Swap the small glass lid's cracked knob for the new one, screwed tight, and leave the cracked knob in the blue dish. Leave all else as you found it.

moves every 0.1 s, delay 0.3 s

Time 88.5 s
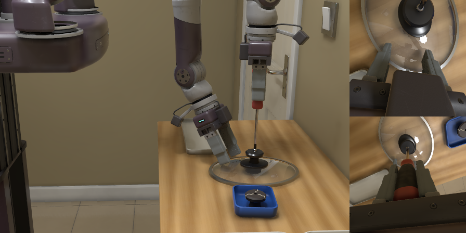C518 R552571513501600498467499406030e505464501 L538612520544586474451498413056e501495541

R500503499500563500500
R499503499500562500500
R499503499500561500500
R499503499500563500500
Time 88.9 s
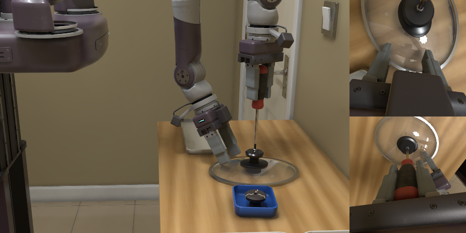C518 R552571512499600498407499464030e505464501 L538612520544586474451498413056e501495541

R500503500500563500500
R500503500500562500500
R500503500500562500500
R500503500500562500500
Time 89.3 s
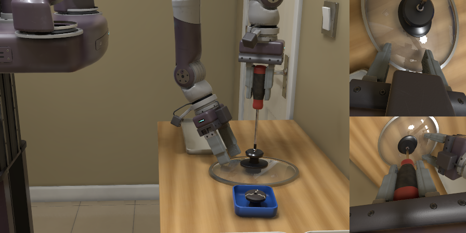C518 R552571512498600499414499550030e506465501 L538612520544586474451498413056e501495541

R500503500500563500500
R500503500500562499500
R500503500501562499500
R500503500501562499500
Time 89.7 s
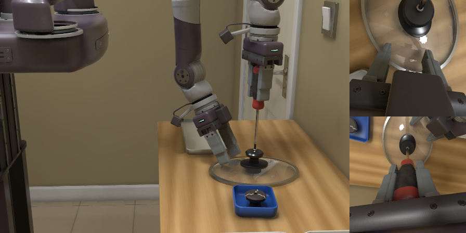C518 R552571513498600500474499597030e506465500 L538612520544586474451498413056e501495541

R501503500501562500500
R501503500501562500500
R501503499500563499500
R501503499500562499500
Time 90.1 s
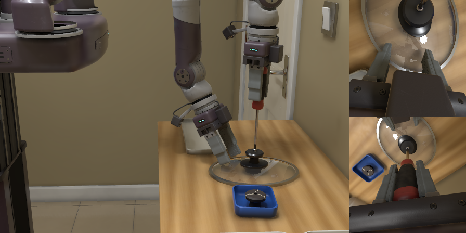C518 R552571513499600502568499574030e505464500 L538612520544586474451499413056e501495541

R501503499500562499500
R501502499500558499500
R500498499500538499500
R500495499500516499500
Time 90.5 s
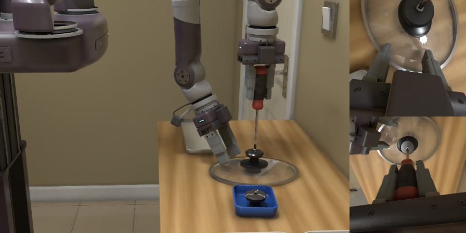C518 R552571513501600502600499493030e505464500 L538612520544586474451498413056e501495541

R501494500
hold
hold
hold
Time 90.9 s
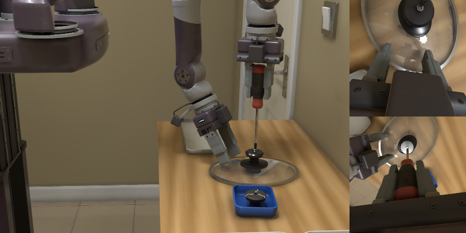C518 R552569513502600501592499460030e504462500 L538612520543586474451498413056e501495541

R500499499500475500500
R499499499500450500500
R499499499501440501500
R500500500501439501500
R500500500501438500500
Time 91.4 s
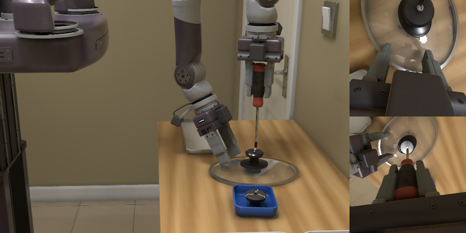C518 R552569513502600501598498483030e504462500 L538612520543586474451498413056e501495541

R499500500500438500500
R499499499500438500500
R500499499500438500500
R500500499500438501500
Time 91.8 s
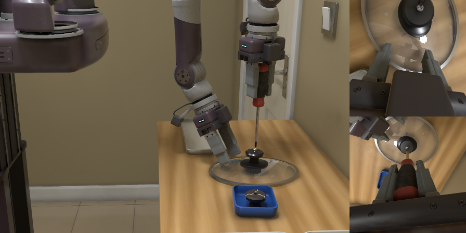C518 R552569513500600503575498566030e505463499 L538612520543586474451498413056e501495541

R499500499500439501500
R500500499500439500500
R500500499500438500500
R500500499500438500500
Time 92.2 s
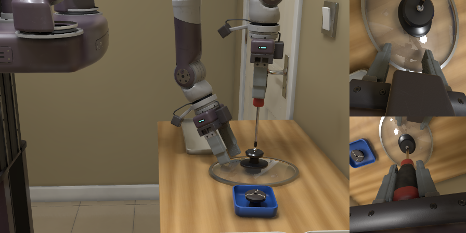C518 R552569513498600501495499600030e505464500 L538612520543586474451498413056e501495541

R499499499501438500500
R499499499501438501500
R500499499500438500500
R501500500500438500500
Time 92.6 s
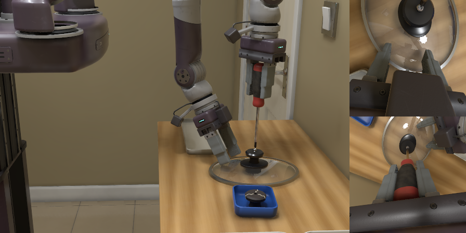C518 R552569512498600499419499559030e505464500 L538612520543586474451498413056e501495541

R500500500500439500500
R500499500500439500500
R500499500500439500500
R501499500501438500500
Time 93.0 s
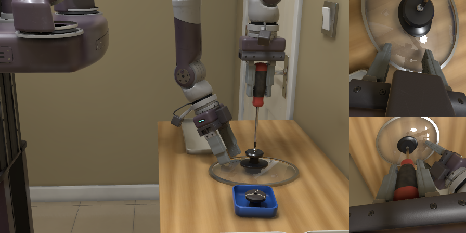C518 R552569512499600498404498473030e504463501 L538612520543586474451498413056e501495541

R501500499501442500500
R500500499500463500500
R500499499500486500500
R500499500
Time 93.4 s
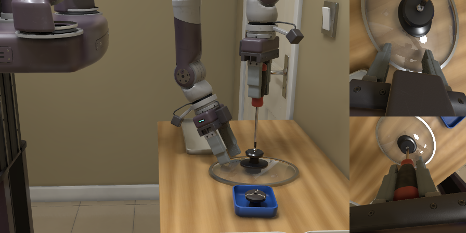C518 R552569513501600498460499408030e504463501 L538612520543586474451498413056e501495541

hold
hold
hold
hold
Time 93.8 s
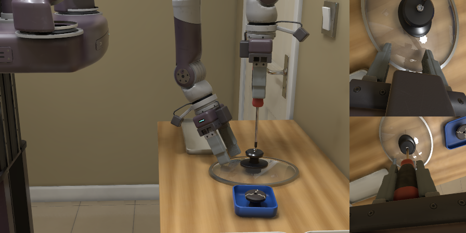C518 R552569512502600498481499402030e504463501 L538612520543586474451498413056e501495541

R499499500
hold
hold
R500500499
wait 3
R500504500500501500500
R500508500500506500500
R500506499500525500500
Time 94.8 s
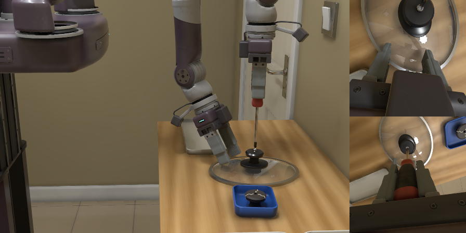C518 R552569512502600498481499402030e504463501 L538612520543586474451498413056e501495541

R499503499500545500500
R499503499500557500500
R499503499500561500500
R499503499500563500500
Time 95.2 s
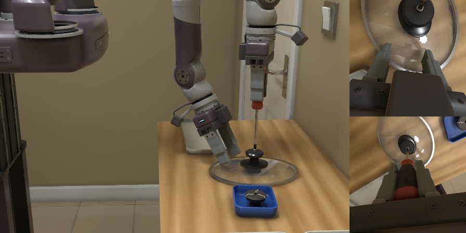C518 R552571512501600498450499414030e505464501 L538612520544586474451498413056e501495541

R499503500500562500500
R499503500500563500500
R500503500500563500500
R500503500500563500500
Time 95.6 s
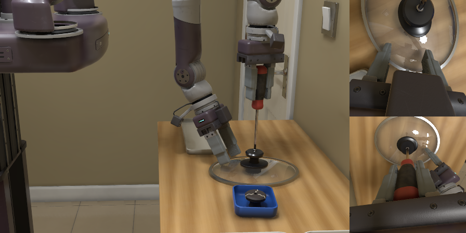C518 R552571512499600498401499485030e505464501 L538612520544586474451498413056e501495541

R499503500500562500500
R499503499500562499500
R500503499501562499500
R500503499501562500500
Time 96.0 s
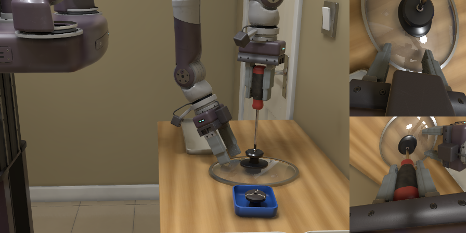C518 R552571513498600499427499568030e505465501 L538612520544586474451498413056e501495541

R500503500500562500500
R500503500500562500500
R500503500500562500500
R500503499500562500500
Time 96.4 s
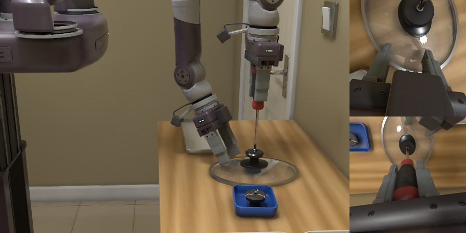C518 R551571513498600501507499600030e505465500 L538612520544586474451498413056e501495541

R500503499500562499500
R500503499500563499500
R500503499500563500500
R500503499500563500500
